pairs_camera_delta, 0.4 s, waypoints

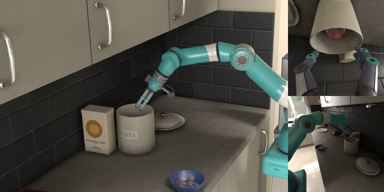R -6 24 1858, -53 75 41, -23 33 -91, 84, tips 0 -49 122, 10 49 123, -10 49 123. Camera 846, -4 -94 -33

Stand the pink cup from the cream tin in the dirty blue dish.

position x=-27 y=+72 z=+33 rotation rx=-1.3 ry=+2.3 rz=-6.4 grip=+1 thumb thumb_x=+0 thumb_y=-1 thumb_z=+0 index index_x=+0 index_y=+0 index_z=+0 middle middle_x=+0 middle_y=+1 middle_z=+0
